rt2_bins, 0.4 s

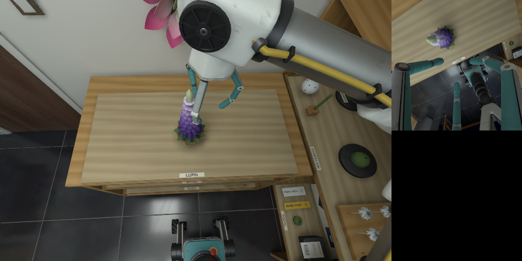R 545 11 1186, 1 1 -100, -85 -53 -1, 68, tips 0 -40 200, 34 20 200, -36 21 200. Base. Camera 302 59 1587, 40 -4 -91, -5 -100 2

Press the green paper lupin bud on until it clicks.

0 107 119 131 128 128 128 153 128 128 128 129 129 128 128 128 128 128 128 128
